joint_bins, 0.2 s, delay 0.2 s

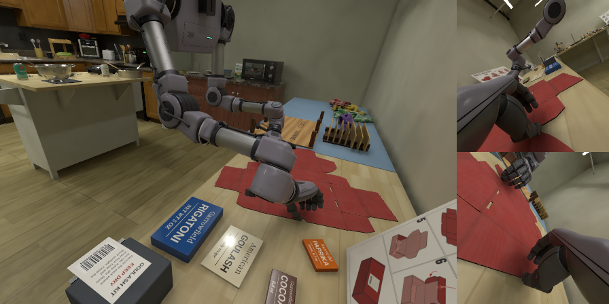R joints 25 12 63 66 -70 -105, 588 -219 841, 41 20 -89, 11 96 27, 26, tips 17 27 124, 22 68 126, 5 69 125, -13 69 122, -33 69 109. L joints -2 -7 95 58 -82 -74, 388 24 844, 0 -48 -88, -28 84 -46, 27, tips 12 -26 124, 22 -68 126, 5 -68 126, -13 -69 122, -33 -69 109. Torso joints 554. Base. Camera 582 -739 1241, -38 81 -44, 89 46 7

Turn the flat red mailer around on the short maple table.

105 137 158 133 124 148 74 127 127 128 128 128 128 128 128 128 128 128 128 128 128 128 120 129 137 126 126 125 82 129 128 128 128 128 128 128 128 128 128 128 128 128 128 128 128 128 128 128
